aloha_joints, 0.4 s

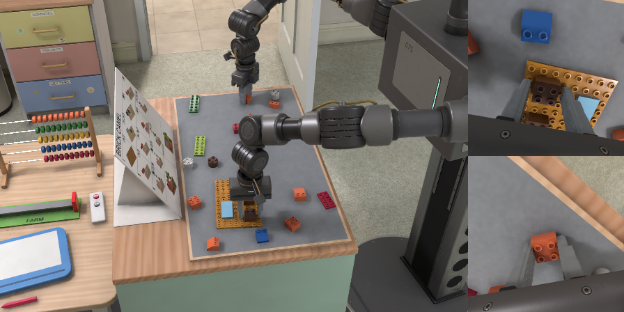R joints 97 73 -122 98 -64 -2 -15, 406 -555 828, 0 0 -100, -78 -62 0, 31. L joints 92 -14 -127 51 -61 23 54, 596 -15 837, 0 0 -100, 96 -29 0, 42. Torso joints 733. Base. Camera 1001 1051 2035, -24 -72 -65, -94 34 -2
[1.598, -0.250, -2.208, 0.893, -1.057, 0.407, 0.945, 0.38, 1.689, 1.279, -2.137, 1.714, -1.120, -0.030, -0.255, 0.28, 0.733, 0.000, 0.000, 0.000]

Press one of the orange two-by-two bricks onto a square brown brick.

[1.687, -0.102, -2.071, 1.171, -1.135, 0.300, 1.112, 0.43, 1.747, 1.206, -2.071, 1.835, -1.233, -0.027, -0.129, 0.00, 0.733, 0.000, 0.000, 0.000]
